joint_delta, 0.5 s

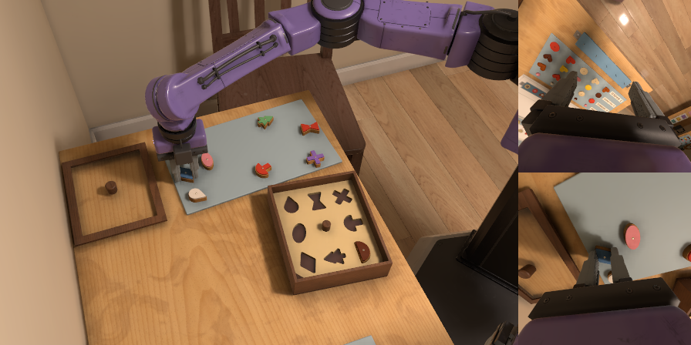R joints 90 76 81 58 -55 -99 -38, 474 -655 825, 0 0 -100, -76 65 0, 25. L joints 132 -9 36 53 9 -99 65, 581 4 1028, 0 0 -100, 0 100 0, 94. Torso joints 666. Base. Camera 921 -141 1694, -49 -36 -80, -59 80 0

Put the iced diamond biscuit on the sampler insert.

R537507505511507447528495 L500500500501500501500500 B500500500
